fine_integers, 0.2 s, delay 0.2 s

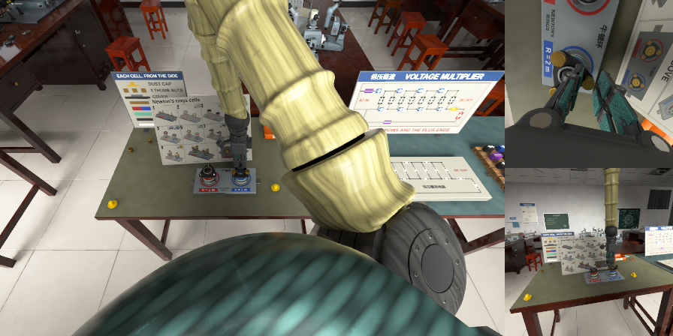R 604 -370 83, -1 0 -100, 75 -66 0, 26. Base. Head -38 54. Camera 108 -46 833, 47 -36 -81, -62 -79 0
60418,-36958,8349,28633,12903,-127,2586,0,0,0,-6633,9365

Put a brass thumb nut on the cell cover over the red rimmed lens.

60356,-36923,9127,28585,12998,-114,3396,3,0,-2,-6628,9363
